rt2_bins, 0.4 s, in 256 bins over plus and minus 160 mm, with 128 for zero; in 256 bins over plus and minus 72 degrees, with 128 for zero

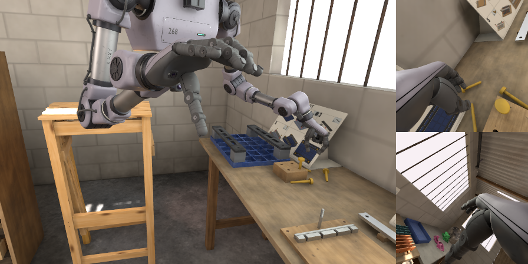R 484 -288 425, 83 -6 -56, 56 16 81, 96, tips 15 -12 123, 26 105 124, 5 106 125, -16 106 122, -40 102 103. L 381 468 117, -1 -7 -100, -88 -48 4, 27, tips 15 -26 125, 22 -68 125, 5 -68 126, -11 -40 66, -27 -38 59. Base. Camera 690 -540 482, -68 67 -31, 69 72 3

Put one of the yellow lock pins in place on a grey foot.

0 128 128 128 128 128 128 0 128 128 128 128 128 128 128 128 128 128 128 128 128 128 128 165 151 88 129 125 120 215 128 126 128 128 129 128 128 129 128 128 128 129 128 129 129 128 128 128
